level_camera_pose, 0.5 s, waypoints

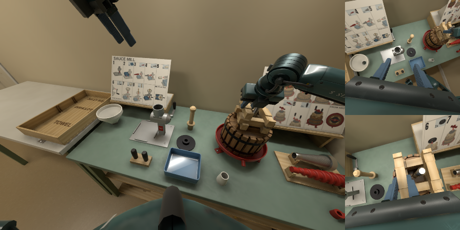R 316 279 397, 14 86 48, 96 0 -26, 23. L -137 42 387, 35 87 35, 70 1 -71, 60. Base. Head 0 40. Camera 564, 0 64 77, 100 0 0
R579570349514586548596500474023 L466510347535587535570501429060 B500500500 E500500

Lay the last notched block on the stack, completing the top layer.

R580570349514587547597498474000 E499500
